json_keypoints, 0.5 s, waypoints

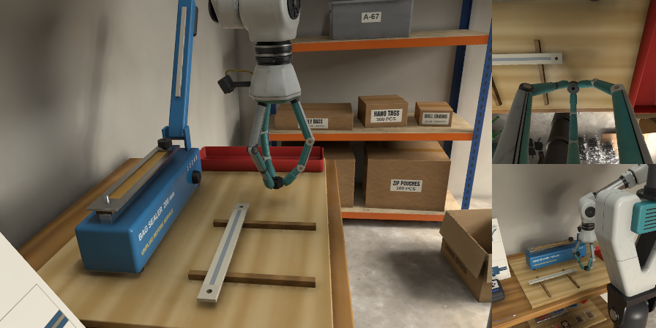R 423 -94 64, 0 0 -100, -51 -86 -1, 21, tips 0 -19 199, 14 7 198, -15 7 198. Base. Camera 351 551 349, 18 -91 -36, -98 -17 -6
{"arm": {"points": [422.2, -94.5, 184.3, 433.3, -76.4, 64.4, 412.2, -111.6, 64.2], "thumb": [0.0, -18.6, 198.9], "index": [14.1, 7.3, 198.0], "middle": [-14.5, 7.0, 198.4]}, "base": [0.0, 0.0, 0.000]}

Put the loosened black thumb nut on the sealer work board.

{"arm": {"points": [394.7, -122.0, 147.5, 404.5, -113.1, 27.5, 385.4, -129.9, 27.4], "thumb": [1.0, -6.4, 195.2], "index": [-0.3, -4.4, 191.8], "middle": [-2.7, 0.9, 194.3]}, "base": [0.0, -0.1, 0.000]}
